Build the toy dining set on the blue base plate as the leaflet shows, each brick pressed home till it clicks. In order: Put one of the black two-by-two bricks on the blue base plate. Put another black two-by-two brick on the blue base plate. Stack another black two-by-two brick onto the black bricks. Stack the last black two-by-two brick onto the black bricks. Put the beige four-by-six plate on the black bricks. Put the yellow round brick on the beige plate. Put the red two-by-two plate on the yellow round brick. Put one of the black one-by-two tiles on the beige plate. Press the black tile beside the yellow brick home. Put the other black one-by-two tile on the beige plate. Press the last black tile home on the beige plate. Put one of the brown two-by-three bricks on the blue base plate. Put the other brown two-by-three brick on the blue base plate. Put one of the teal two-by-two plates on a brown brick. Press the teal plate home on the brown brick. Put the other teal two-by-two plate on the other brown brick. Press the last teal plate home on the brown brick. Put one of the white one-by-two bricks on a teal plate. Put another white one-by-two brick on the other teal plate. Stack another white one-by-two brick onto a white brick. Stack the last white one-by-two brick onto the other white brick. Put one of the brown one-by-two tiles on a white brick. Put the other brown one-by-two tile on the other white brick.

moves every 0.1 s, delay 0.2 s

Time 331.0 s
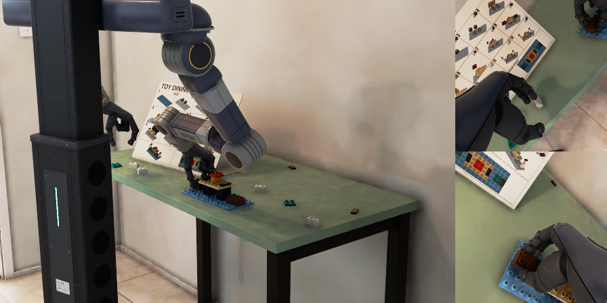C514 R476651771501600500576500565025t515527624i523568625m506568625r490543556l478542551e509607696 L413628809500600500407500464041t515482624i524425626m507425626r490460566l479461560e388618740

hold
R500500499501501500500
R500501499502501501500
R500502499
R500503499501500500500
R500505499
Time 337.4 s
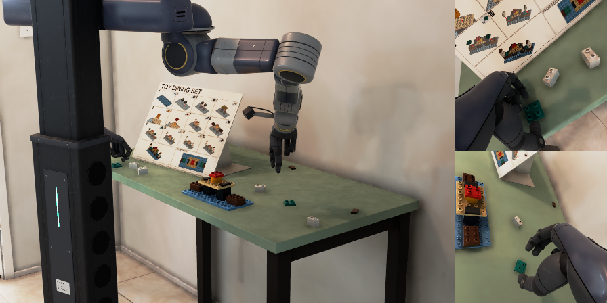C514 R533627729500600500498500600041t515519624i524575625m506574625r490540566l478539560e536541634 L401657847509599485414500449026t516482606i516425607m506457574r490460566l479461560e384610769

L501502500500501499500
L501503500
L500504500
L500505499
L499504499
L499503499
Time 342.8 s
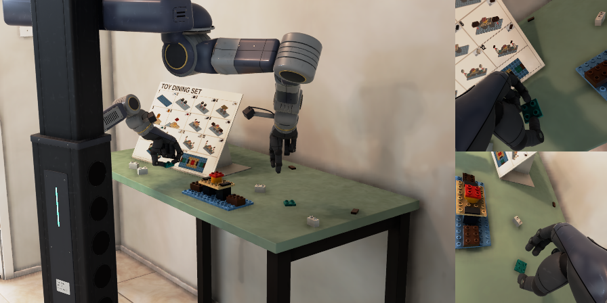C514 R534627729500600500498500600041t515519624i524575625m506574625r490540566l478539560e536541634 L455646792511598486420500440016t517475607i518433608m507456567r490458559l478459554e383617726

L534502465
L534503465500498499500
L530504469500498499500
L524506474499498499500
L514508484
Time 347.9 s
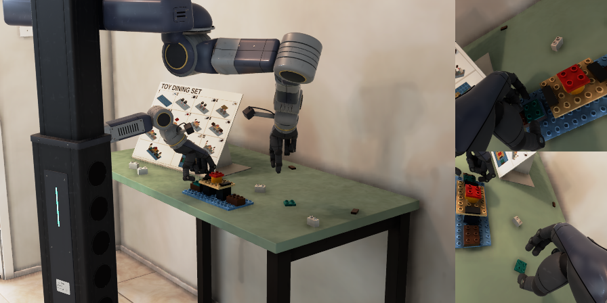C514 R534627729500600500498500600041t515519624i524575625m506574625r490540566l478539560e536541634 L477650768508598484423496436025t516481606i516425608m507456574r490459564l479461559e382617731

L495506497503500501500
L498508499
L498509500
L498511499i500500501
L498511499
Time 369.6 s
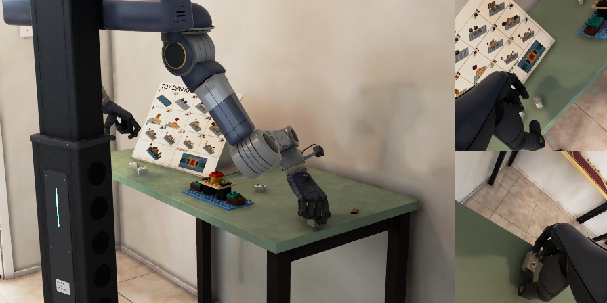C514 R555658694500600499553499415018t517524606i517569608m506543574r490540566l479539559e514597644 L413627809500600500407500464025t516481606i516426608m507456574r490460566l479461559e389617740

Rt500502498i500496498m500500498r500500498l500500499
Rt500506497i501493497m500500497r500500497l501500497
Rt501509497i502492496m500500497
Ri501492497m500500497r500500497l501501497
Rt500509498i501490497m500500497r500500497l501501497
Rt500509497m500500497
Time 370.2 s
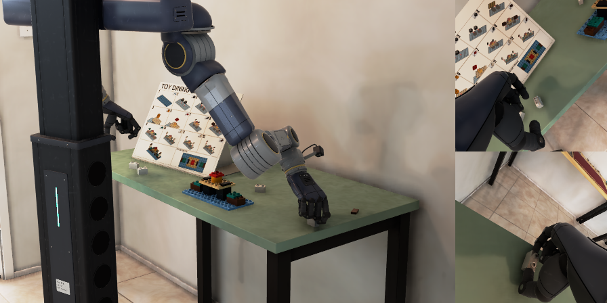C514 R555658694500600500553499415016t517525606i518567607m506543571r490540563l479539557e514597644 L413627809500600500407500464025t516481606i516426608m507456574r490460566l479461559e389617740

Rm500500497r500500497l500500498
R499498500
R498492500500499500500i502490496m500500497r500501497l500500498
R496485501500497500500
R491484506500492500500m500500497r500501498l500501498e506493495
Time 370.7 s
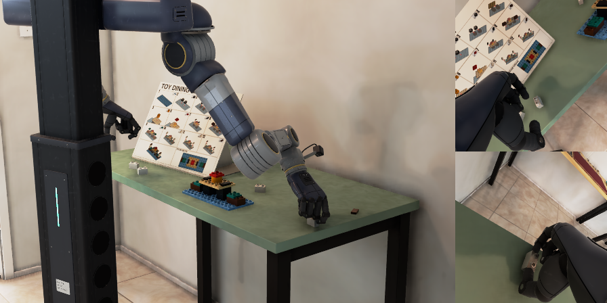C514 R555657694500600499553500415015t517525606i517567608m506544567r490540559l479540554e514597644 L413627809500600500407500464025t516481606i516426608m507456574r490460566l479461559e389617740

R486486511500486500500
R483489514500483500500
R482492514500482500500m500501499r500501499l500501499
R481494514500482500500
R481495514500482500500
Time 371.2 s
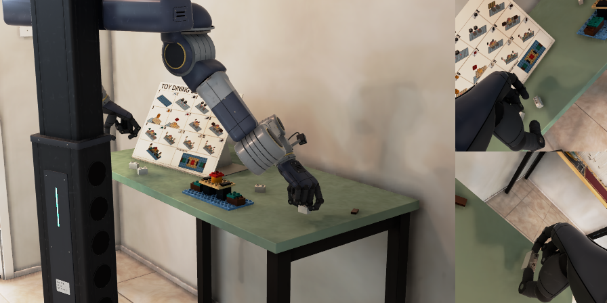C514 R549650699500600499571499430015t517525606i518567608m506544564r490541557l478541552e517594642 L413627809500600500407500464025t516481606i516426608m507456574r490460566l479461559e389618740

R481496515501482500500t501509497r499501499
R482496515501482500500e510491501
R482497514500481500500
R481498514500481500500
R481498514500482500500
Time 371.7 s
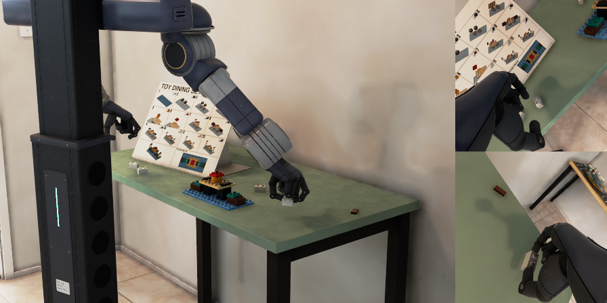C514 R539648707501600500591499459016t517525607i518567608m506545563r490542556l478542551e521590641 L413627809500600500407500464025t516481606i516426608m507456574r490460566l479461559e389618740

R482497514500482500500
R482498515500482500500
R481499514500482500500
R481498514501482500500
R482499514501482501500
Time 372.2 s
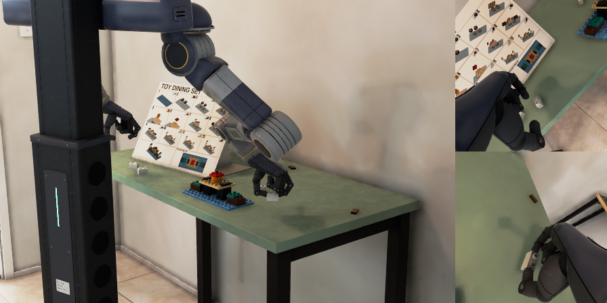C514 R529647716501600500600499493016t517525607i518567608m506545563r490542556l478542551e526587644 L413627809500600500407500464025t516481606i516426608m507456574r490460566l479461559e389618740

R482499514500482500500e512493512
R482499514500482500500
R481500515500482500500
R481500515501481500500
R481501514501481500500
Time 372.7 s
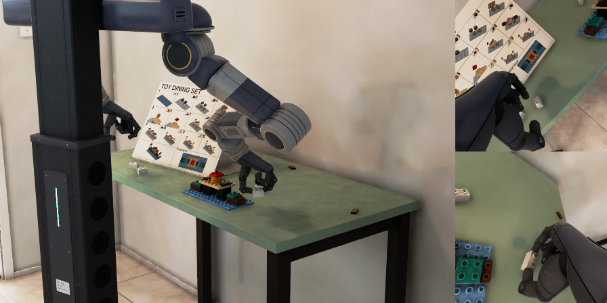C514 R519647724501600500596499528016t517525607i518567608m506545563r490542556l478542551e532583649 L413627809500600500407500464025t516481606i516426608m507456574r490460566l479461559e389618740

R482501513500482500500
R484502512500484500500
R486502511500487500500
R491504507500491500500
R495505503501495500500
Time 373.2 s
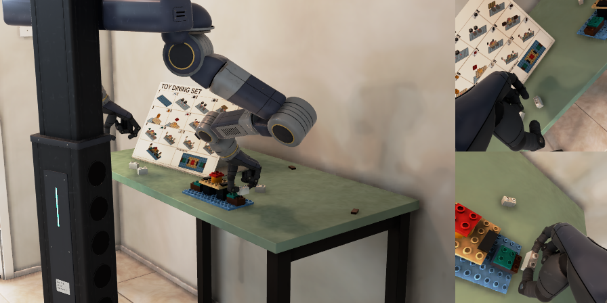C514 R509648732501600500581499559016t517525607i518567608m506545563r490542556l478542551e536581656 L413627809500600500407500464025t516481606i516426608m507456574r490460566l479461559e389618740

R497503501
R499501500
hold
hold
R500501499499501500500
R500502498
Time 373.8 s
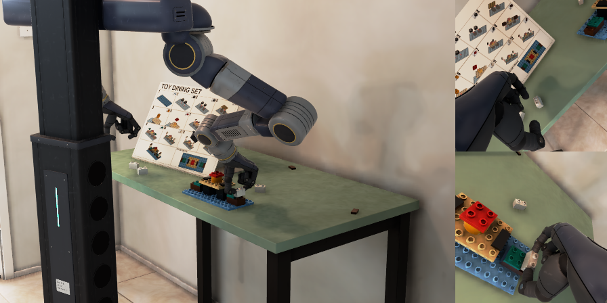C514 R507649734501600501577499564016t517525607i518567608m506545563r490542556l478542551e537581658 L413627809500600500407500464025t516481606i516426608m507456574r490460566l479461559e389618740

R499502499499500500500
R499502499e502499504
R499504499
R500505499
R500506499
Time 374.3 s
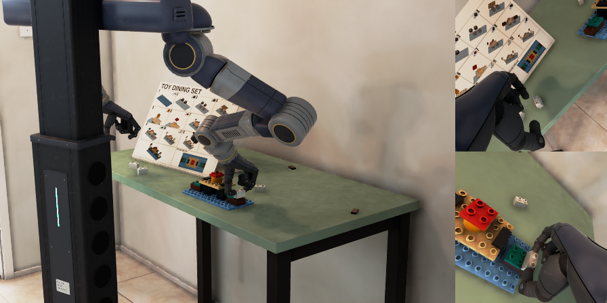C514 R507650734501600499577500563016t517525607i518567608m506545563r490542556l478542551e537581659 L413627809500600500407500464025t516481606i516426608m507456574r490460566l479461559e389618741

R500506500
hold
hold
R500502499
R500500499
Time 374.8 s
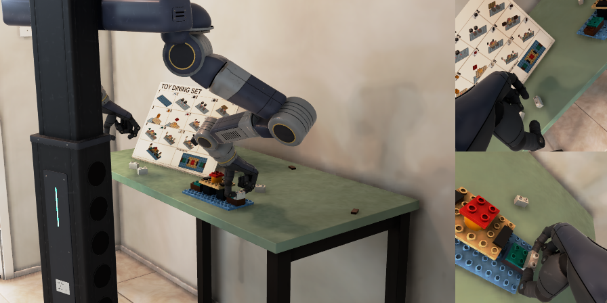C514 R507652734501600500577499563016t517525606i518567608m506545563r490542556l478542551e537582660 L413627809500600500407500464025t516481606i516426608m507456574r490460566l479461559e389618741

R500499499
hold
hold
hold
Rt500507497i501493497 L505499505t500501501i500499500
Rt500502499i500497499 L511501512500499500500
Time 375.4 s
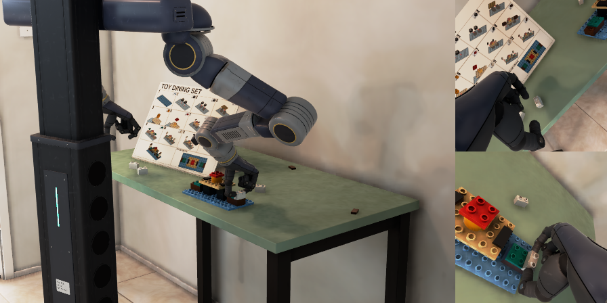C514 R507652733501600499577500563016t517525607i518567608m506545563r490542556l478542551e537581660 L413627809500600500407500464025t516481606i516426608m507456574r490460566l479461559e389618741

Rt500499500i500501500 L519508519500498500500t500501500
Rt500497500i500502500 L524517523500498500500i500499500
Rt500496500i500503500 L522529522501498500500
Rt500495500i500504500 L517536518
Rt499496500i499505500m500499505r500500503l500499504e491509490 L509524509501499500500
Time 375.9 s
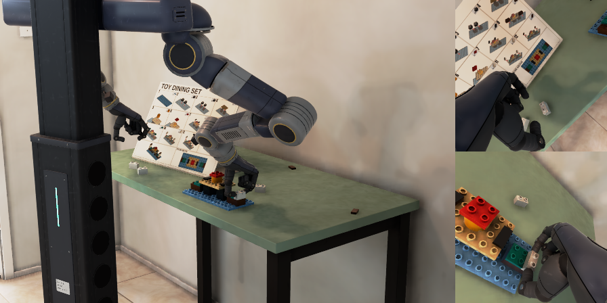C514 R507652733501600499577500563018t517524607i517569608m506545563r490542556l478542551e537581659 L421631817500600499407500462026t516482606i516425608m507456574r490460566l479461559e390617745

Rt499498500m500500506r500499503l500499503e481517479 L502508502
Rm500500507r500498507l501498506e476520477
Rm500500506r500499504l501499503e475519479
Rm500499505r500500504l500500503e473518481
R499500500r500500502l500500502e472517483
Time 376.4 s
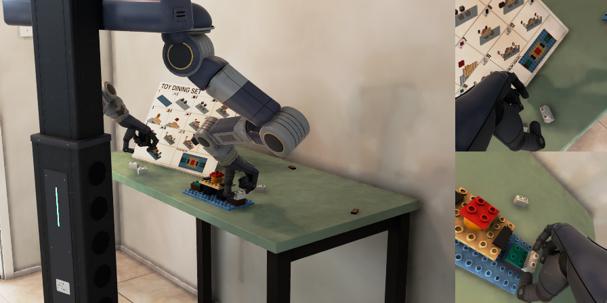C514 R507652733501600499577500563025t516519607i517574608m506544569r490541560l478540555e530587652 L426641822500600500408500461027t516482606i516424608m507456574r490460566l479461559e390617745

Rr500500502l501499502e472516485
Rr500500502l501500501e472514487 L500501499
R500493499r500500502l501500501 L501512501
R500484499 L502526502
R503473499500497500500r500499501e501498496 L502526502
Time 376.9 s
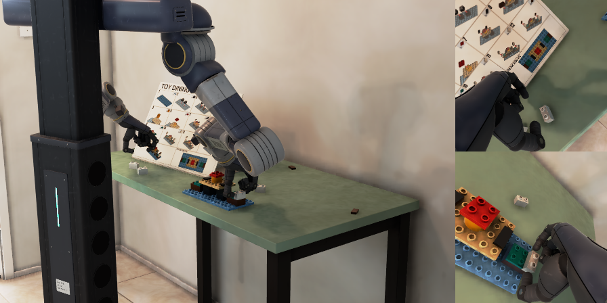C514 R507652733501600499577500563025t516519607i517574608m506543574r490541564l479539559e515596643 L426642822500600500408500461027t516482606i516424608m507456574r490460566l479461559e390617745

R507464499500493500500e505492493 L501518501
R512465497500488500500e513481489 L500509500
R516473496500484500500
R517480496500482501500
R517485496500482501500
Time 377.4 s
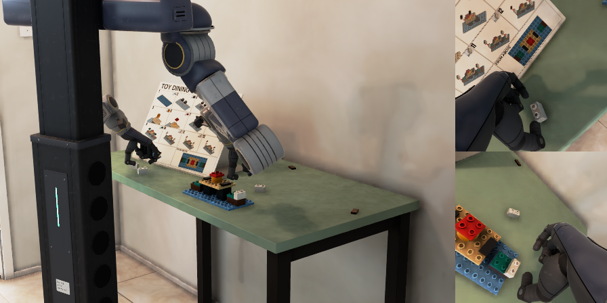C514 R511637733501600499570500571025t516519607i517574608m506543574r490540566l479539559e517592639 L427653823500600500408500461027t516482606i516424608m507456574r490460566l479461559e390617743

R517489497501482500500
R517491497501482500500
R517493496500483500500
R517494496500483501500 L499500499
R517496496500482501500
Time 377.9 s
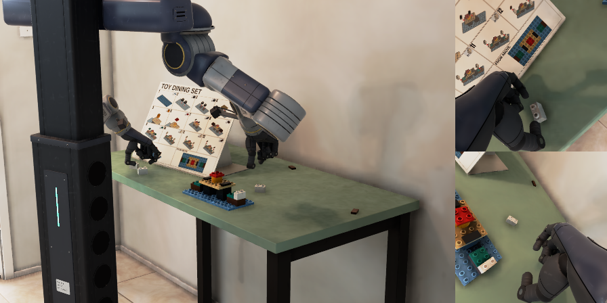C514 R521629731501600500541500591025t516519607i517574608m506543574r490540566l479539559e528570631 L427653823500600500408500461027t516482606i516424608m507456574r490460566l479461559e390617743

R517497497501482500500
R515498497501484501500
R513499497500486501500e514448527
R510500498500490500500e507472517
R506501499501494500500e502493505
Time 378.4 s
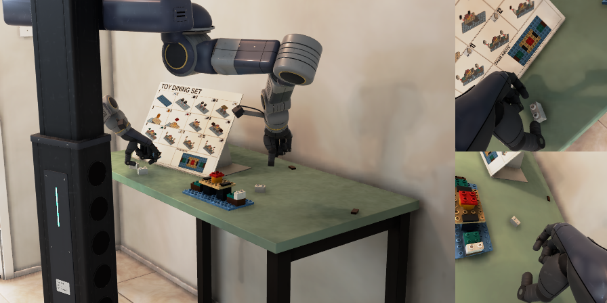C514 R530627729500600500509501600025t516519607i517574608m506543574r490540566l479539559e537538635 L427653823500600500408500461027t516482606i516424608m507456574r490460566l479461559e390617743

R502501499501497500500e501500501
R499500499
hold
hold
hold
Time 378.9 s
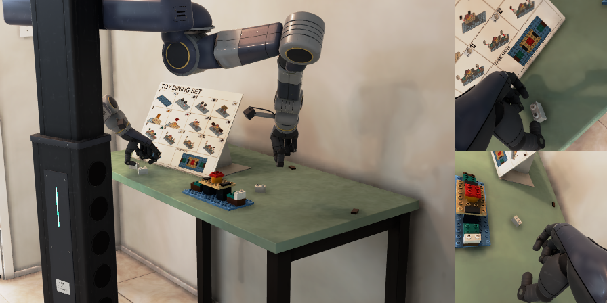C514 R534627729500600500498500600025t516519607i517574608m506543574r490540566l479539559e539531640 L427653823500600500408500461027t516482606i516424608m507456574r490460566l479461559e390617743

hold
hold
R498499499
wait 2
L500503500
L500507501
L500510500
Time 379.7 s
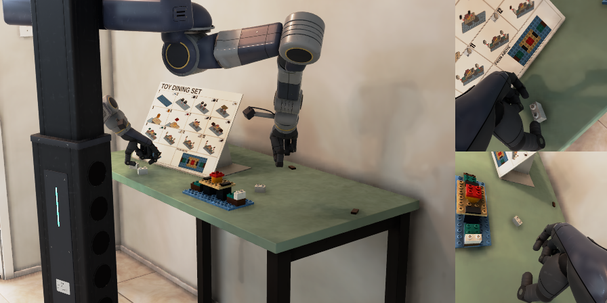C514 R534627729500600500498500600025t516519607i517574608m506543574r490540566l479539559e539531640 L427653823500600500408500461027t516482606i516424608m507456574r490460566l479461559e390617743

L499510500t500498500i500503500
L499508500i500503499l500499500
L499504500t500498500i500502500
Lt500497499i500503499
Lt500499500i500500501
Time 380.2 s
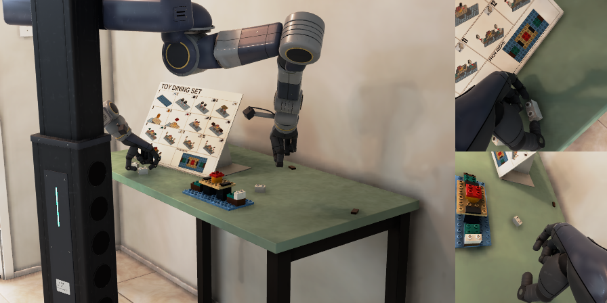C514 R534627729500600500498500600025t516519607i517574608m506543574r490540566l479539559e539531640 L428657824500600500408500461024t516481606i516426608m507456574r490460566l479461559e390617742

Lt500499500i500503500
Li500503500
Lt501496500i501505500
Lt501496500i501505500
Lt501496500i501505500
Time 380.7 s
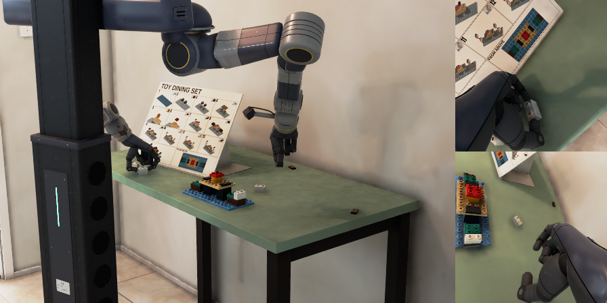C514 R534627729500600500498500600025t516519607i517574608m506543574r490540566l479539559e539531640 L428658824500600500408500461020t516478606i517430608m507456574r490460566l479461559e390617742

Lt500500499i500501499
Lt500497499i500504498m500500498r500500498l500500499
Lt500493498i501507497m500500497r500500497l501500497
Lt500492498i501508497m500500497r500500497
Lt501491497i502510496m500500497r500500497l501499497
Lm500500497r500500497
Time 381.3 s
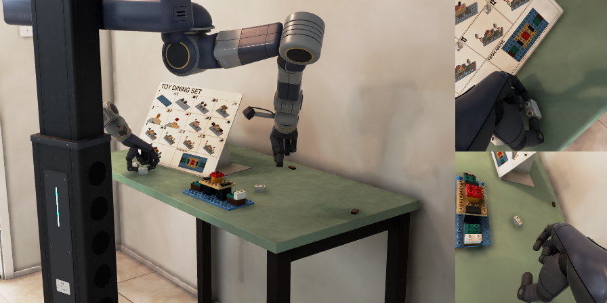C514 R534627729500600500498500600025t516519607i517574608m506543574r490540566l479539559e539531640 L428658824500600500408500461016t517475606i517433607m507456571r490460564l479461557e390617742

Lm500500497r500500497l500500498
Lt500491497m500500497r500500497l500500498
L499499499
L500492498m500500497r500499498l500499498
L503484496
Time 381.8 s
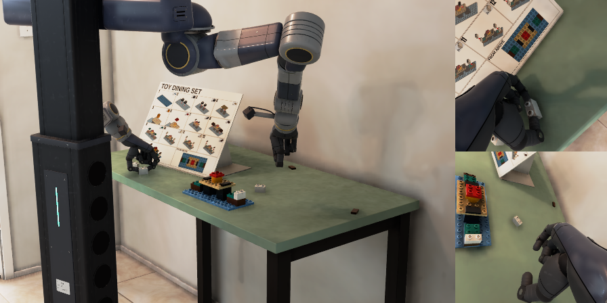C514 R534627729500600500498500600025t516519607i517574608m506543574r490540566l479539559e539531640 L428658824500600500408500461016t517475606i518433608m507456567r490460560l479460554e390617742

L513481486500498500500
L524482474500496500500m500499498r499499498l500499498
L531486466500495500500
L534490463500494499500
L535493462500494499500r500498499
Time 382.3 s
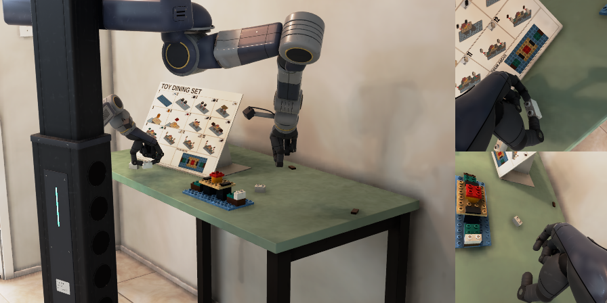C514 R534627729500600500498500600025t516519607i517574608m506543574r490540566l479539559e539531640 L433650817500600500409500458016t517475607i518433608m507456564r490459557l479459552e389618738

L536495463500494500500
L536497463500494500500
L535498462500493499500
L535499462499493499500
L535500463499494500500
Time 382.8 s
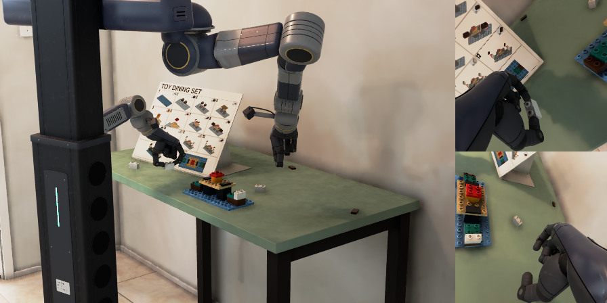C514 R534627729500600500498500600025t516519607i517574608m506543574r490540566l479539559e539531640 L453647796500600500415500448016t517475607i518433608m507455563r490457556l478458551e383617728

L531501467500495500500
L526502472500495499500
L517505481
L508506490500498499500
L502504496
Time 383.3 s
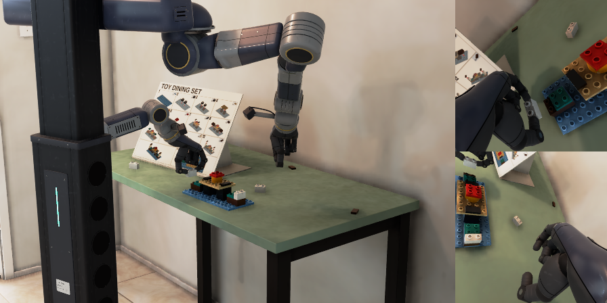C514 R534628729500600500498500600025t516519607i517574608m506543574r490540566l479539559e539531640 L472647777500600500421500439016t517475607i518433608m507455563r490457556l478458551e382617732

hold
hold
L499502500499500501500
L499503500
L499503500499500501500
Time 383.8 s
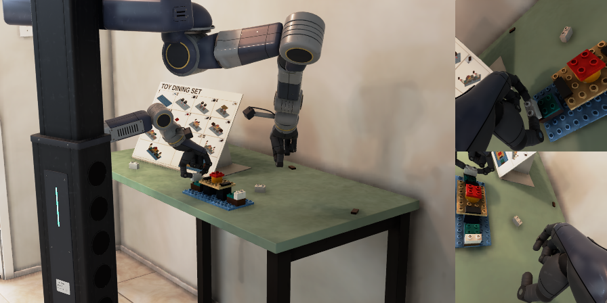C514 R534627729500600500498500600025t516519607i517574608m506543574r490540566l479539559e539531640 L474649774500600500422500437016t517475607i518433608m507455563r490457556l478458551e382617732

L499503500
L499504500
L499505500
L498506500
L498506499
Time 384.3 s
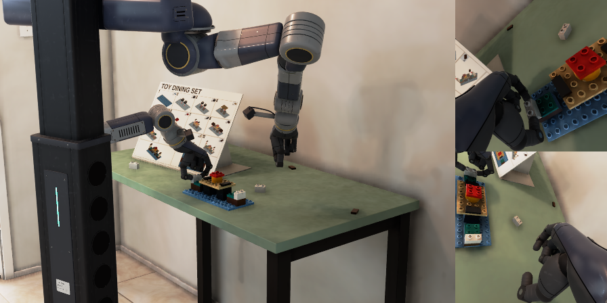C514 R534627729500600500498500600025t516519607i517574608m506543574r490540566l479539559e539531640 L474651774499600499422499437016t517475606i518433608m507455563r490457556l478458551e382617733

hold
hold
L498503500
L498501500
L498500500
hold
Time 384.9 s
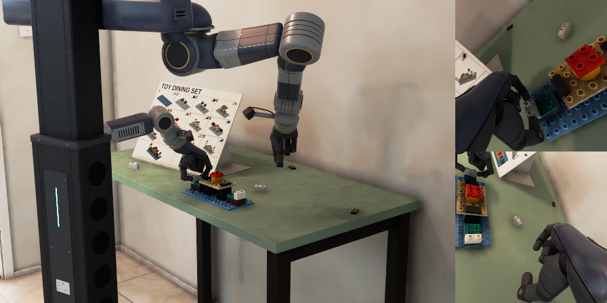C514 R534628729500600500498500600025t516519607i517574608m506543574r490540566l479539559e539531640 L474652774499600499422499437016t517475606i518433607m507455563r490457556l478458551e382617733

R498499500
hold
hold
Rt500498504i500504506m500500505
Rt501491512i501513514m499502521
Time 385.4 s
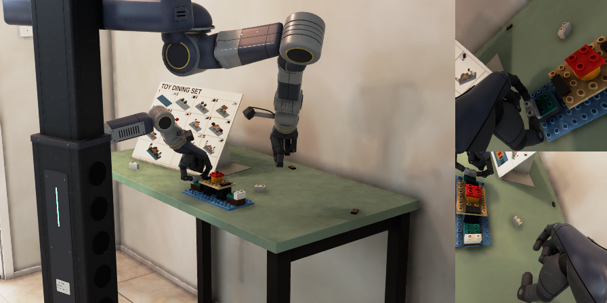C514 R534628729500600500498500600025t516519607i517574608m506543574r490540566l479539559e539531640 L474652774499600499422498437016t517475606i518433608m507455563r490457556l478458551e382617733

Rt502480516i502524515m499524542
Rt499474512i504525509m500555544
Rt499479505i506513503m501553528
Rt498489500i505506500m501538508
Rt499496499m501517500
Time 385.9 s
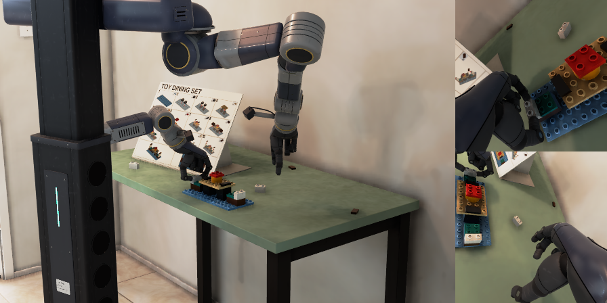C514 R534628729500600500498500600081t517495624i519603625m505579623r490540566l479539559e539531640 L474652774499600499422498437016t517475606i518433608m507455563r490457556l478458551e382617733

hold
Rt499504501i501496501m500496499 Lt500493498i501508498
R498498503t499511501i500488501m500489500e501502502 Lt500498499i500503499
R497497507500501500500t500511501i500489500m500488500e502505502 Lt500501500i500499500
R496497509500502500500t500512500i500493499m500488500e503506504 Lt500503500i500498500
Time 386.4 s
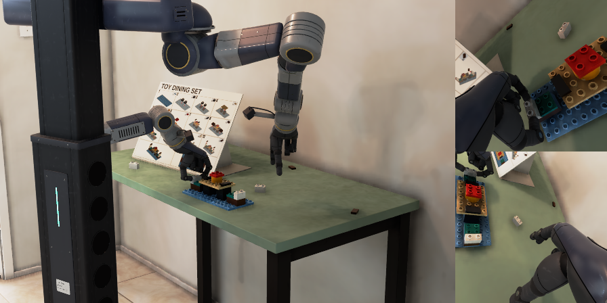C514 R534627729500600500498500600096t515491624i524601626m506602625r490540566l479539559e539531640 L474652774499600499422498437016t517475607i518433608m507455563r490457556l478458551e382617733

R496497510500503500500t500511500i500492499m500488500e503509503 Lt500504500i500497500
R495499514500504500500t500512500i500489500m500488500 Lt499505500i499496500
R494500518500505500500t500512500i500488500m500488500 L500498499i499495500m500501505r500502504l500502504
R493500520500505499500t500511500i500488500m500488500 L500491499m500501506r500501503l500501503
R493500521500505499500t500510500i500488500m500488500 L498482501m500500506r500502506l501502505
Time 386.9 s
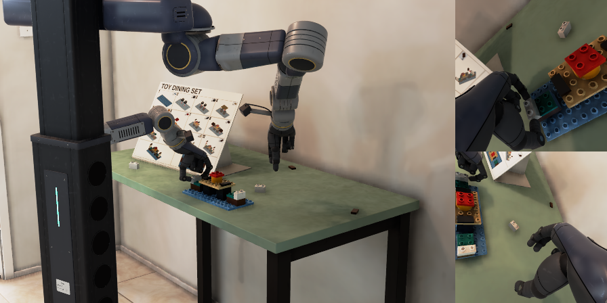C514 R532627735499600500503500600058t515510625i523584625m506582625r490540566l479539559e541536642 L474652774499600499422498437023t517480606i517428608m507455563r490457556l478458551e382618733

R493502523500506500500t500509500i500489500m500495500 L492472504m500500506l500501503
R493503523500507500500t500508500i500495500m500495500 L484465508500502500500m500501505
R493504523501506499500t500504500i500497500 L474467514500504500500r500500502l500500502
R492506523501506499500t500501500i500498500m500498500 L465472519500505500500r500500502
R492508523500506500500t500506498i500495499m500496498r500500499l500500499 L459478522500506500500m499500501r500500502l501500502
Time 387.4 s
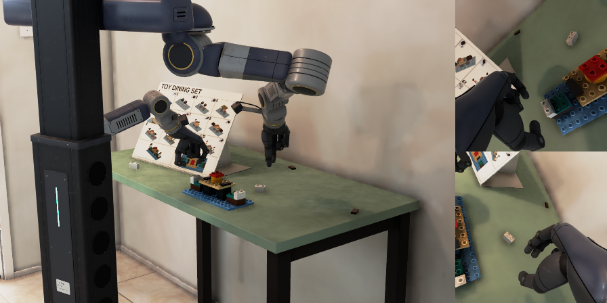C514 R529628748500600500515500599030t515524625i523569626m506569626r490540566l479539559e544551649 L470638777499600499421499439025t516481606i517425608m507457573r490460562l478461556e383618734

R493509523500506500500t500501500i500499500m500500499r500501500l500500501 L457483523500506500500r500500502
R493510521500505500500i500501500m500501500r500501500l500500501 L456488524500506500500r500500502l500500502
R493512519500505500500m500502501e499518523 L455491525500507500500l500500501
R494515518500504499500 L455493524500507500500
R495516517500504499500r500499500 L455494524500507500500
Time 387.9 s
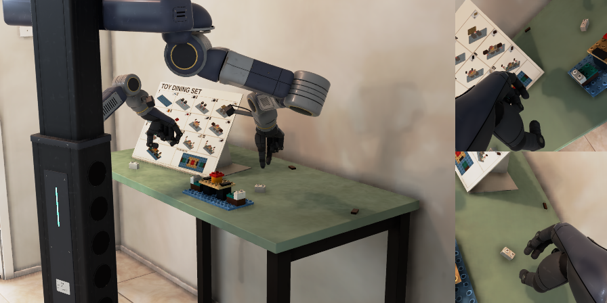C514 R526634761499600500526500597026t515526624i523567625m506567625r490541566l479539560e545565661 L447628790500600499415499448025t516481606i517425608m506457574r490460565l478461559e383617728

R496515513501504500500 L455496525501507500500
R496515509 L456498524500507500500
R497515506500501500500 L461500521500506500500
R498515504 L467501518500505500500
R498512503500501500500 L476503512
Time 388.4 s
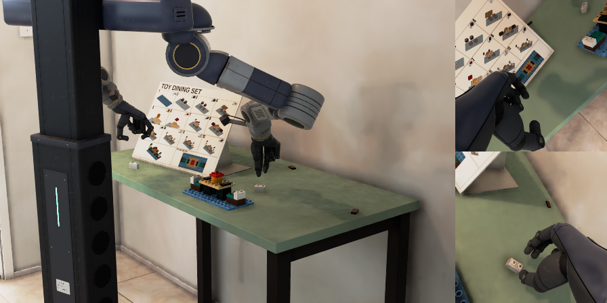C514 R524643768500600500532500595027t515526625i523567625m506568625r490540566l479539560e543575670 L423626804500600499408500460025t516481606i517425608m506457574r490460566l478461559e388618734

R499508501 L485503507500502501500
R500506499 L493502503
R500505499
R499503499e500500502
Re501499502
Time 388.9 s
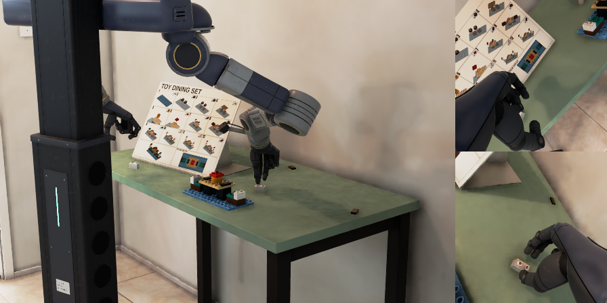C514 R523648770500600500533500595027t515526625i523567625m506568625r490540566l479539560e541579672 L413627809500600499407500464025t516481606i517425608m506457574r490460566l478461559e390618740

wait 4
R500499499
L500500499
R500500500
R500500500
hold
